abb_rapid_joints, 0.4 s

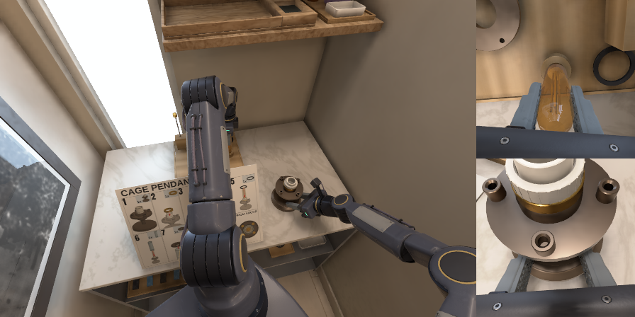R joints -18 90 24 65 4 21 -82, 451 286 767, -8 71 -70, 99 12 0, 50. L joints 52 47 -1 61 -14 57 -80, 393 655 838, -1 0 -100, 56 83 0, 32. Torso joints 532. Base. Head 54 50. Camera 17 64 1541, 38 52 -77, 81 -59 0
T_ROB_R: MoveAbsJ [-17.9,90.3,24.2,65.3,3.9,21.4,-82.3], vmax, fine, tool0;
T_ROB_R: g_MoveTo 50.0;
T_ROB_L: MoveAbsJ [52.0,47.0,-0.7,60.6,-14.2,57.2,-80.0], vmax, fine, tool0;
T_ROB_L: g_MoveTo 31.6;
Set_torso [531.6];
Set_base [0.0,0.0,0.0];
Set_head [53.9,50.0];

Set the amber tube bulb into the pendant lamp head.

T_ROB_R: MoveAbsJ [-18.3,90.9,23.5,64.7,3.8,21.4,-82.1], vmax, fine, tool0;
T_ROB_R: g_MoveTo 50.1;
T_ROB_L: MoveAbsJ [52.0,47.0,-0.7,60.4,-14.2,57.2,-80.1], vmax, fine, tool0;
T_ROB_L: g_MoveTo 26.8;
Set_head [53.7,50.0];
